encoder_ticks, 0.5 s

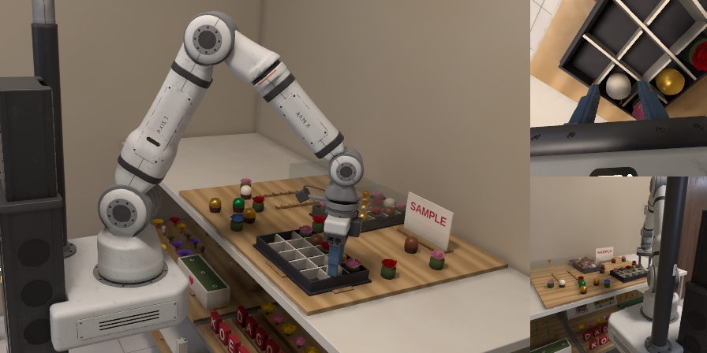R joints 34 19 116 0 44 11, 438 -252 837, 1 0 -100, 71 71 1, 50. Torso joints 362. Base. Camera -265 -1177 1404, 46 83 -31, 88 -47 6
2433,2266,3372,2052,2551,2174,50,362,0,0,2048

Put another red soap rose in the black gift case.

2411,2285,3273,2051,2631,2197,50,362,0,0,2048
